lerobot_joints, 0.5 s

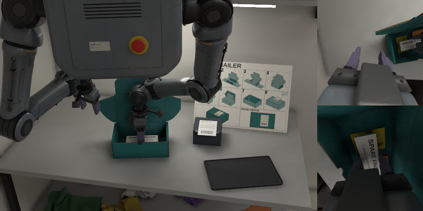R joints 20 4 -49 62 -47 -66 1, 378 -11 47, -1 0 -100, 100 0 -1, 48. L joints -14 17 -17 114 -11 -74 8, 401 194 191, 38 0 -92, -41 -90 -17, 55. Torso joints 668. Base. Camera -990 -120 994, 87 2 -50, 0 -100 -3
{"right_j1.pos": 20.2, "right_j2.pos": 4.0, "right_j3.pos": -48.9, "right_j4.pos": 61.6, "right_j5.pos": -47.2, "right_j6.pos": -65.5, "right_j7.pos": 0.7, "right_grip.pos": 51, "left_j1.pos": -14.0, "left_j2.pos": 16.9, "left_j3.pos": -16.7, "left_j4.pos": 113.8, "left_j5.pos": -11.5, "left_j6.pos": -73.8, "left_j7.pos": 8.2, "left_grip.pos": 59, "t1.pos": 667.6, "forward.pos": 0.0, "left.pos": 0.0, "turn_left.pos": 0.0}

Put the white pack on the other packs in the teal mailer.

{"right_j1.pos": 20.8, "right_j2.pos": 3.6, "right_j3.pos": -50.5, "right_j4.pos": 59.2, "right_j5.pos": -44.9, "right_j6.pos": -63.6, "right_j7.pos": -0.5, "right_grip.pos": 64, "left_j1.pos": -14.1, "left_j2.pos": 16.9, "left_j3.pos": -16.6, "left_j4.pos": 113.8, "left_j5.pos": -11.5, "left_j6.pos": -73.8, "left_j7.pos": 8.1, "left_grip.pos": 59, "t1.pos": 667.6, "forward.pos": 0.0, "left.pos": 0.0, "turn_left.pos": 0.0}
